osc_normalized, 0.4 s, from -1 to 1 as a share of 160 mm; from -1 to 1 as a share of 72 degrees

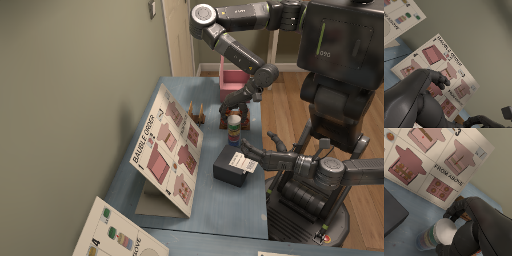R 314 -236 136, 0 0 -100, 49 -87 0, 48, tips 14 14 124, 24 77 126, 6 77 125, -10 43 56, -22 42 51. L 426 -53 219, -37 -93 0, -93 37 0, 78, tips 14 0 124, 24 -93 126, 6 -93 125, -10 -40 66, -21 -39 60. Base. Camera 999 295 829, -50 -58 -64, -71 70 -7

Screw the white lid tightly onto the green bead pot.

[0.000, 0.000, 0.000, 0.000, 0.000, 0.000, -0.51, 0.008, -0.087, -0.003, -0.005, 0.083, 0.001, 0.002, 0.088, 0.002, 0.002, -0.006, 0.021, 0.004, -0.016, 0.026, 0.000, 0.000, 0.000, 0.000, 0.000, 0.000, -0.63, 0.000, 0.000, 0.000, 0.000, 0.000, 0.000, 0.000, 0.000, 0.000, 0.000, 0.000, 0.000, 0.000, 0.000, 0.000, 0.000, 0.000, 0.000]
